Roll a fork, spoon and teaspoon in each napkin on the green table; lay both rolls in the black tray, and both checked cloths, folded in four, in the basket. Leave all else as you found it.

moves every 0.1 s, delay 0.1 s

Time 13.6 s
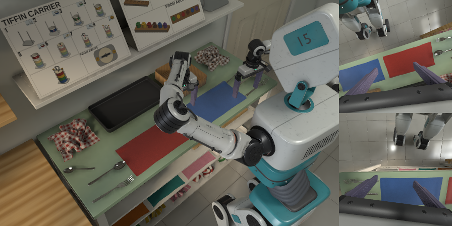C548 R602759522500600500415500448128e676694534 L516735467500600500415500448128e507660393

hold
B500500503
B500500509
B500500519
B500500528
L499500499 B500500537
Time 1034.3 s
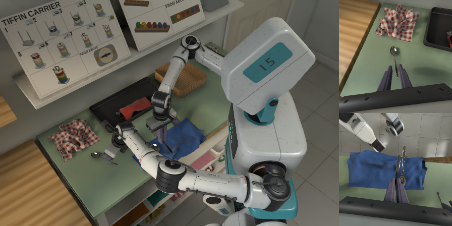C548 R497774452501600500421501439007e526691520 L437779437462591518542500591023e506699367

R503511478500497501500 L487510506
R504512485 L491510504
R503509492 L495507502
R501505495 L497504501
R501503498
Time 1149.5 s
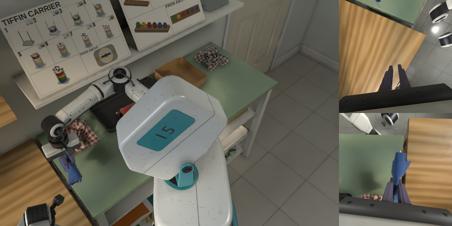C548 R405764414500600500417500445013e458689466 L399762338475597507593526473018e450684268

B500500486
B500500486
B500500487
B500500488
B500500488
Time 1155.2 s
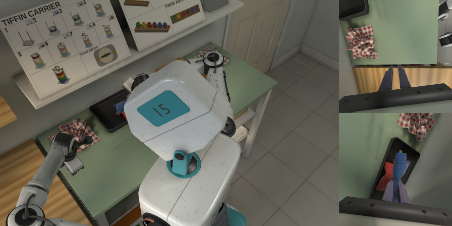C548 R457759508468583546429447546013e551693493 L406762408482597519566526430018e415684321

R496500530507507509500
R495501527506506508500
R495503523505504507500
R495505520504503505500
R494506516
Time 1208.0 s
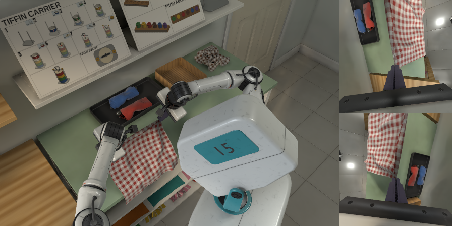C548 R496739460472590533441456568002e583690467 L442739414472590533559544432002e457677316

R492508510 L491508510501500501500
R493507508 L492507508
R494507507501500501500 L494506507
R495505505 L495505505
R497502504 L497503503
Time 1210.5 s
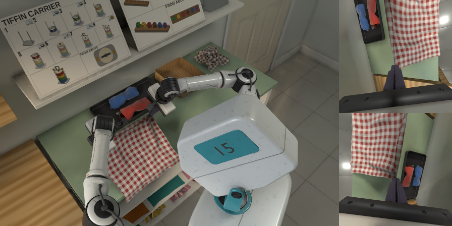C548 R485743472470589534442455567002e578692468 L432743426471589534558545432002e461685328

R498500503 L497500503
R499500502
hold
hold
hold
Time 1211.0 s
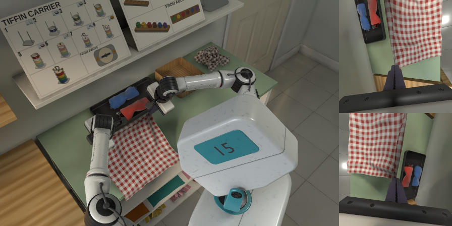C548 R484743473470589534442454567002e577692468 L431744427471589534558545432002e462685330

hold
hold
hold
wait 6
R501500501 L499500501
R501501502 L499500503
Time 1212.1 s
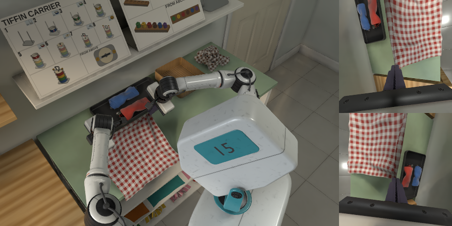C548 R484743473470589535442454567002e577692468 L431743427471589534558545432002e462685330

R502503503 L499502504
R503506504e504499500 L499503505
R504510502 L500506503
R505513500 L502510500
R505515499 L503514497
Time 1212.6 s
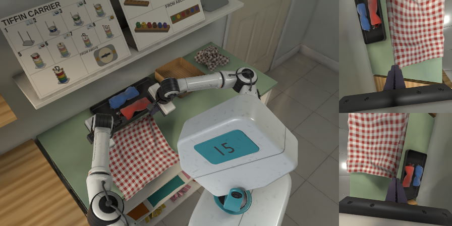C548 R486747474470589534442454567002e578692468 L431745429471589534558545432002e463687332

R506516498 L504515495
R508514496 L506515494
R509512494 L507514492
R511511491 L508512490
R512510490 L509511489500500500500
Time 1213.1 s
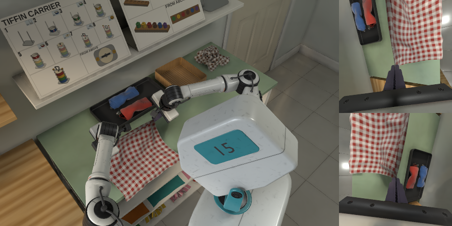C548 R489754472470589534442454567002e582695468 L434753426471589535558545432002e460688329

R512509489 L510510487
R513508488 L511509486
R513506488499501499500 L511507486
R513505487 L511506485
R513505486499500498500 L512505484498500500500
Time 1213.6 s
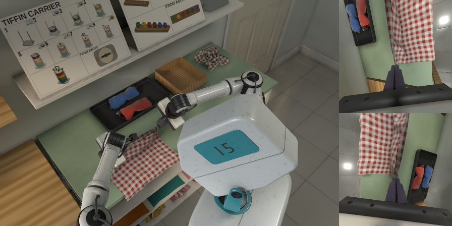C548 R496759465470589534442455568002e586697469 L441758420471589535558546433002e456688322

R513505487 L512505484498500499500
R513506488 L511506485e498493492
R512508487499501499500 L511507485e498494493
R512509487 L511508485498499499500
R512509488499500499500 L510510486
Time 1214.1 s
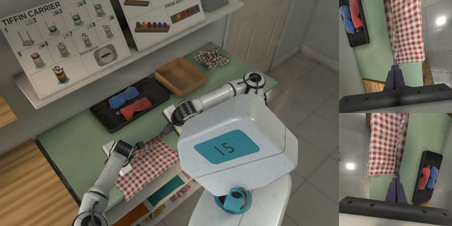C548 R502762457472590533441456568002e588698469 L447761412472590534558544432002e454685317

R511510489499500499500 L510511487
R510511490 L510511487499500500500
R509512491499500499500 L508512488
R509512491 L507513489498500499500
R509513492 L508513490
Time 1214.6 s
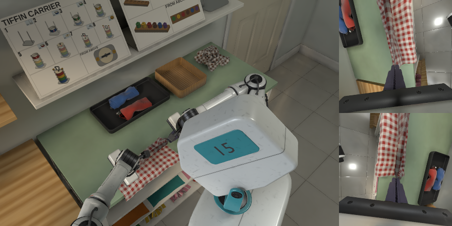C548 R507768452472591532441458569002e590700468 L453767406473590533559543431002e453686314

R508512492499501499500 L507513490
R507512493499501498500e499499501 L506513491
R506512494 L505513491499500499500
R506511495 L504512492498500499500
R505511495499500499500 L504512494
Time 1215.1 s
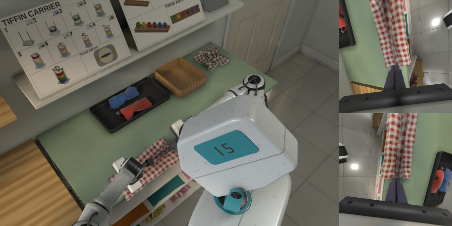C548 R511775448474591531440459569002e590702469 L456774401474591532559541431002e452688312

R504511496 L504512494
R504510497499500499500 L503511495499499500500
R504507497 L502508496
R503505498 L501505497
L500503498
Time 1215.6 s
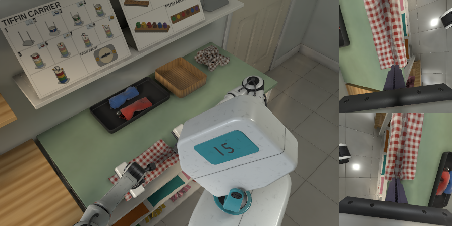C548 R513779445474592530440461570002e590703469 L459779399474592530560540431002e451691313

hold
R500501501 L499500499499500500500
L499500499
hold
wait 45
R501500500 L500501498
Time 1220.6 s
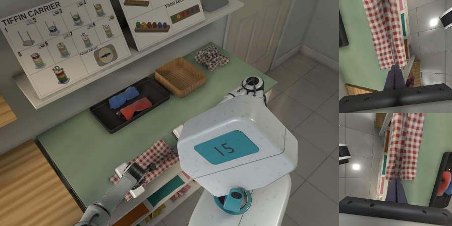C548 R513780445474592530440461570002e590704469 L459780399475592530560539430002e451691313

R501502499 L502502496
R502504498 L503504494
R502506497 L504505493
R502507497 L505506493
R502507497 L505506493
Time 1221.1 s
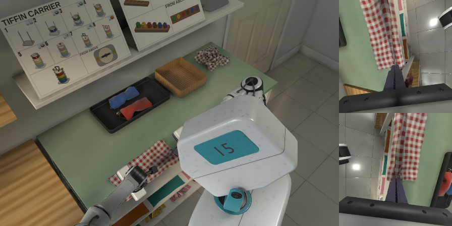C548 R513782444474592530440461570002e589704469 L460782397474592530560539430002e451691312

R502506498499500499500 L504506493
R502506498 L504506494499500499500
R502506499 L503506495e500499500
R501506500500500499500 L503507495
R500505501 L503506497499500500500
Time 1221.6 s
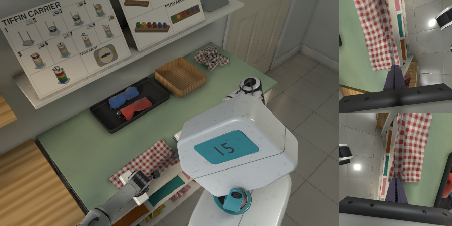C548 R514785443475592529440462570002e588705469 L463785394475592530560539430002e450692311

R499504502 L501506498
R499503502 L499505499
R499503502 L499504500
R499502502 L499504501
L498503501
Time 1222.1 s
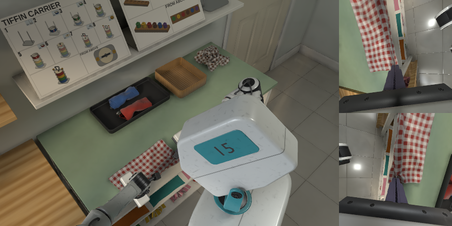C548 R514787444476593529439462570002e587706469 L463788393475592529560538430002e450693312

R500501501
hold
R500500501
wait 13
R499497502 L498497502
R497494504 L496495504
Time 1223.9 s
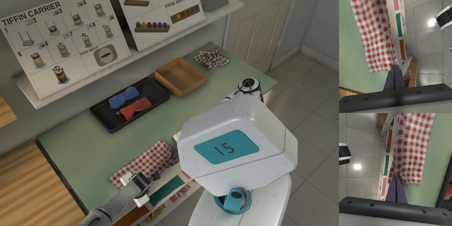C548 R513788444475593529439462570002e587706469 L463788394475593529560538430002e450694312

R495491507 L494491507
R494488509501500501500 L492488509501500501500
R493486509 L490486510
R492485509501501501500 L490486511501500501500
R492484511501501501500 L490486512
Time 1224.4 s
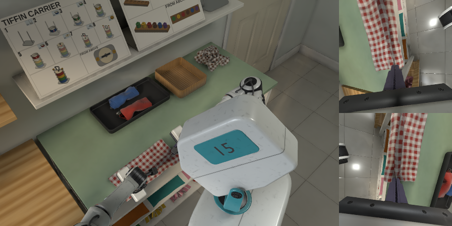C548 R511782447474592529440461570002e588704469 L460783398475592530560539430002e451692313

R491484511502500501500 L489485512501500501500
R490483512502500501500 L488484513
R489482513502500501500 L488483513501500502500
R489482514502500501500 L487483514502500502500
R489482514502500502500e498492499 L487482515502500502500
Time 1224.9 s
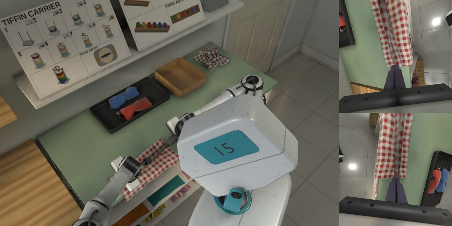C548 R505773453473591532441458569002e588702469 L454775405473591532559541431002e452689315

R488481514502500502500 L486481516502500502500
R488482514502500502500 L486482516502500502500
R488484515502500502500 L486483516502500502500
R487486516503500502500 L485484516502500502500
R486489516503500502500 L485487516502500502500
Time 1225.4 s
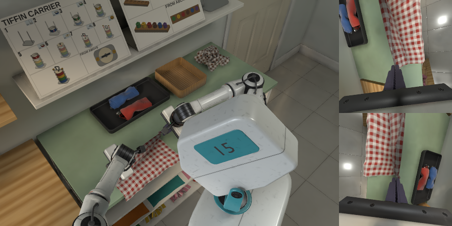C548 R499763461469588535442453567002e587699469 L446765413470589535558546433002e454687318

R485491517503500502500 L484490517503500503500
R485491518503500502500 L484491518503499503500
R485492518503500503500 L484491518503500503500
R486494516502500503500 L484492517503500503500
R487497515502500502500 L485494517503500503500
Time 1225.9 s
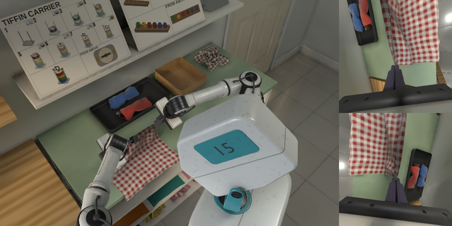C548 R490758471466585540444448564002e584698469 L438759423467586539556551435002e456688323

R489501514503500502500 L487498515503500502500
R490504512503500502500 L488502513503500502500
R491505510502500502500e497499500 L489505512503500502500
R492506510502500502500 L490506510502500503500
R493505509 L492506509
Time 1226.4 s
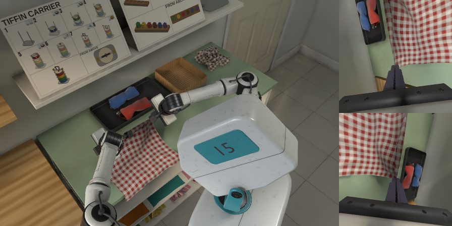C548 R484759478463582543446443562002e581698469 L431758431464582543554557438002e458692327

R494506508501501501500 L493506508501500501500
R495505507 L494505507
R496504505 L495504505
R497503503 L496503504
R498502502 L497502502
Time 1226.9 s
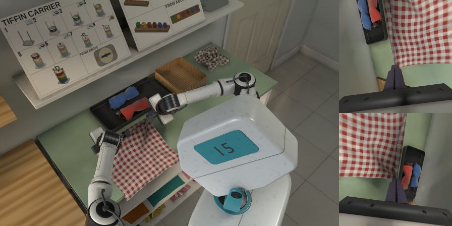C548 R481761482462581545447441562002e579699469 L427761435462581545553558438002e460696331

L499501501
hold
hold
hold
R500500501 L498500501
R499500502501500500500 L497500502501499501500
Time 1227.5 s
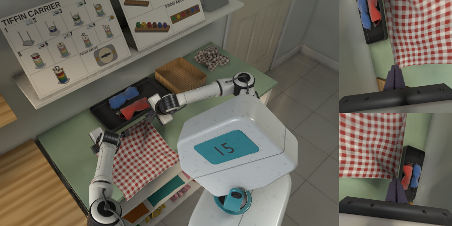C548 R480762482462581545447441562002e579699469 L427762436462581545553558438002e460696332

R498500504501500501500 L497500503
R497501504501500501500 L496501504501500501500
R497501505502500501500 L496501504501500501500
R496501504502500501500 L496501504501500502500
R497500503501500501500 L497501503
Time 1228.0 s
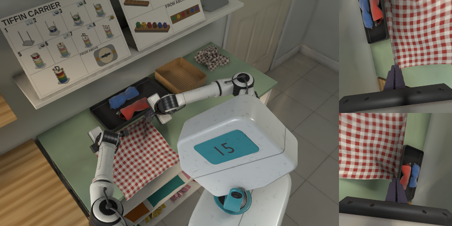C548 R479762484461580546448439560002e578699469 L425762438461580546552560440002e461697333

R499500503 L497500503501500501500
hold
hold
R500500500
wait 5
R500500501 L499500500
R499500501 L499501501
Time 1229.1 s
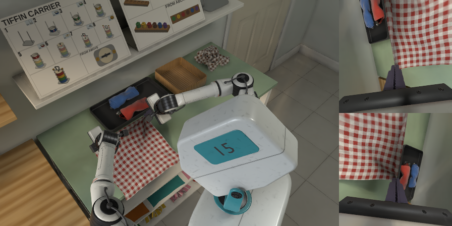C548 R478762485460579546448439560002e578699469 L424762439460579547551562440002e462698334

R500499500 L500500500
R502498498499500499500 L502498497499500499500
R507495493498500499500 L506495492498500498500
R510494489498500498500 L510494488497500498500
R512493487497500497500 L512494486497500498500
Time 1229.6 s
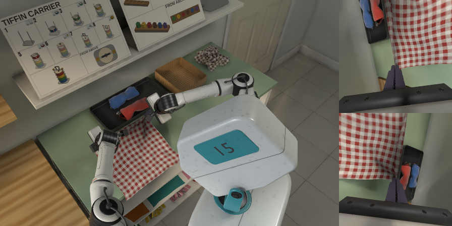C548 R479762484461580545448440561002e579699469 L425762438461580546552560439002e461697333

R512493486497500497500 L512494485497500498500
R513494486497500497500 L512494485497500497500e496487491
R514495486497501497500 L512495485496500497500
R513496485496501497500 L513496485496500497500
R513497485496500497500 L513497485496499497500
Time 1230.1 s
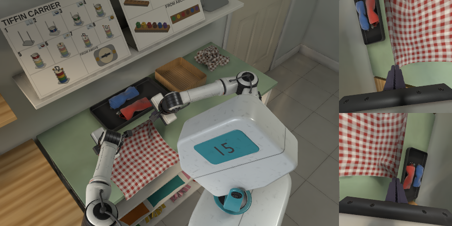C548 R486758476465584541445446564002e582698469 L432758430465584541555554436002e459691328

R513499486497500497500 L512499485497500497500
R513503486498500497500 L512502485497500497500
R512507487498500497500 L512506486497500498500
R511510487498500498500e504500500 L511509487497500498500
R511511488498500499500e506500500 L510511487
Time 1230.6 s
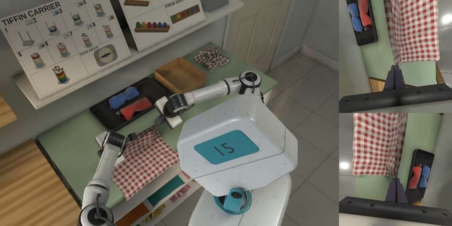C548 R493759468469588536442453567002e584698469 L439759422469588536557548433002e457688323

R511511488498500499500e506501500 L510512487498500499500
R510513488 L510513488
R510514489499500499500 L510514489499500499500
R510514490499500499500 L509514489499500499500
R510514490499500499500 L509514488
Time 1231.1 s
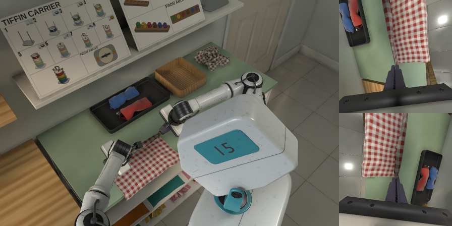C548 R498765461471589534442455568002e587699469 L445765415471589534558545432002e455688319

R509514489499500498500 L509514489498500499500
R509514489498501498500 L509514489498500498500
R510514490 L509514489498499498500
R510513490499500499500 L509513490
R509512490499500499500 L508512490499500499500
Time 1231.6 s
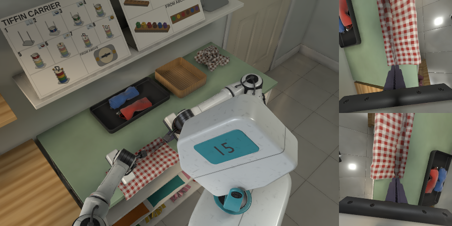C548 R504773455473591532441458569002e588701469 L450773409473591532559542431002e453690317

R508511491499500499500 L508512490
R508511492499500499500 L507511491499500499500
R508511492499500499500 L507510492
R507509492499500499500 L507510492498500500500
R506508493499500499500 L506509492
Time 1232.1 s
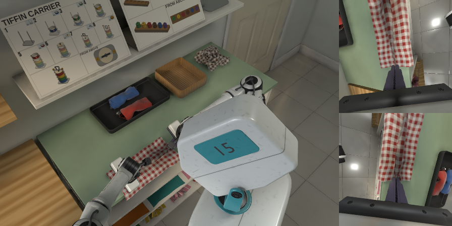C548 R508779450474592530440460569002e588703469 L454779404474592531560540431002e452692315

R506507494499500499500 L506508493499500499500
R505506494 L505506494
R505506494499500499500 L504505494499500499500
R505505495 L504505495
R504504497 L503504496
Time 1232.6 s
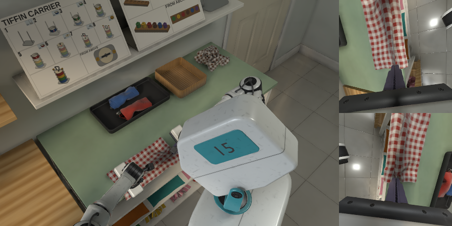C548 R511783447475592529440462570002e588705469 L457783400475592529560538430002e451693314

R503503498 L502503497499500500500
hold
hold
R500500500
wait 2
R501501499 L501501499
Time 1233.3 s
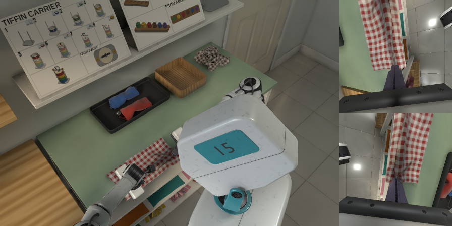C548 R512784445475593529440462570002e588705469 L458784399476593528560538430002e451694314

R502502498 L501502498
R503503497 L502503497
R504503496 L502504497
R503503497 L502504497
R502504498 L501504498
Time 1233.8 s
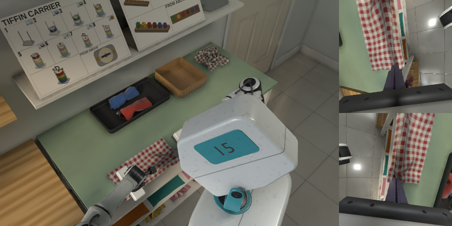C548 R513786444475593529440462570002e588706469 L459786398476593529560538430002e451694314

R501504499 L500504500
R500503500 L499504501
R499503501
R499503501 L499502500
hold
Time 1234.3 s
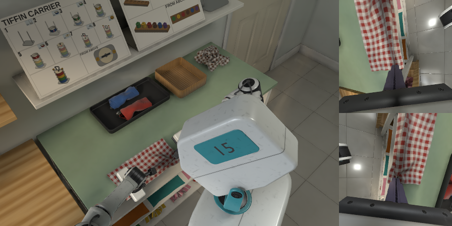C548 R513788444475593529440462570002e587706469 L459788398475593528560538430002e451695314

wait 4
R501500500500500500510 L500499500500500500510
R501499499500500500508 L501499499500500500508e501496501
R501499498 L501499498
R501499498499500500508 L502499498500500500515
R502498498 L502499498
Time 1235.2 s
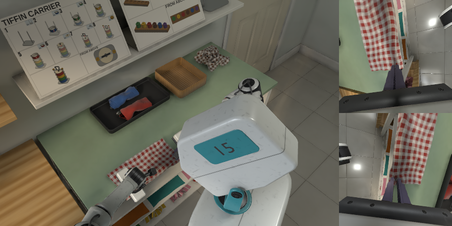C548 R514788443475593529440462570012e587706469 L459787398475593529560538430002e451695314

R502498498500500500513 L502498498500500500513
R502499497 L503498498
R502499497500500500507 L503499497500500500520
R502498497 L502499497
R502498497500500500504 L502498497500500500504
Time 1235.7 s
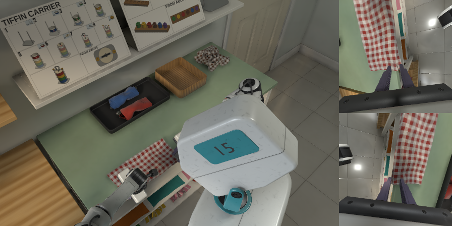C548 R515787442475593528440463570030e588706469 L461787396475593529560538430030e451694314

R502497498 L502497498
R502495498e500495500 L502495498e500499499
R502493498 L501493498e500494497
R502492498 L501492498
R501492499 L502493499
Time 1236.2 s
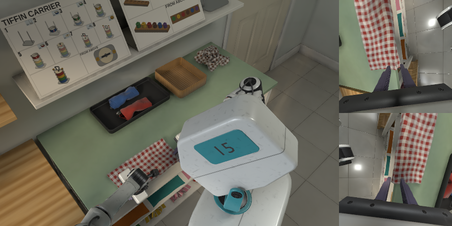C548 R516784441475593528440462570034e589705469 L462784395475593529560538430034e451692312

R500494499 L501494500
L500497500
R500499500 L500499500
hold
hold
hold
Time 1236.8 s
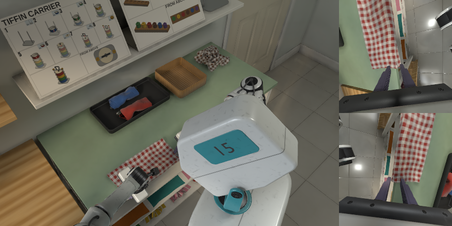C548 R516782440475593528440463570034e589704469 L462782395475593529560538430034e451690312

L502502500500500498500
L506506499502499494500
L512511498505498490500
L518514497508497485500e491515478
L524515497511495479500e490520471
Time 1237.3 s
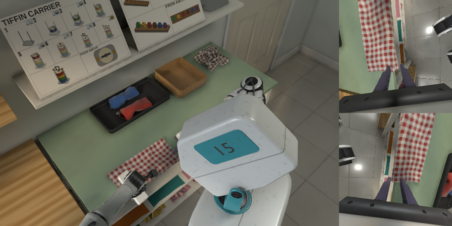C548 R516782440475593528440463570034e589704469 L466785394485593533566534433034e449693309

L528513497513493475500e490524464
L529508496516491473500e492527458
L528502495518489472500e495529452
L524495494519487471500e500531450
L517487493519485471500e505530449
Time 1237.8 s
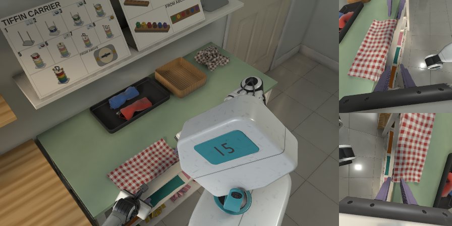C548 R516782440475593528440463570034e589704469 L481790392521578559587512453034e445707289

L508481490519483472500e509523449
L500479487519482475500e513521450
L493477486518482478500e517517452
L489477484516482481500e516512458
L486479483514484484500e516507467
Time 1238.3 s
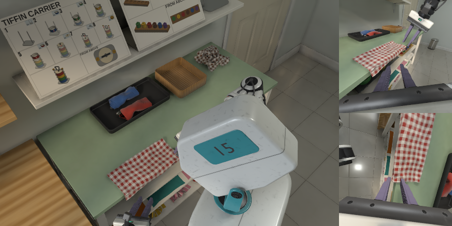C548 R516782440475593528440463570034e589704469 L481779385524540588596478483034e450720261

L486483484511486488500e514504473
L488487487508490492500e511502481
L491492491505493495500e508502488
L496496496503497497500
L499499499
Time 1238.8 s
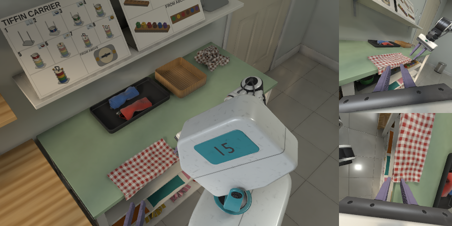C548 R516782440475593528440463570034e589704469 L475772378510522597593463498034e457722247

hold
hold
L501500501
L501498504502499498500
L502496509505498495500
L502494515508496491500
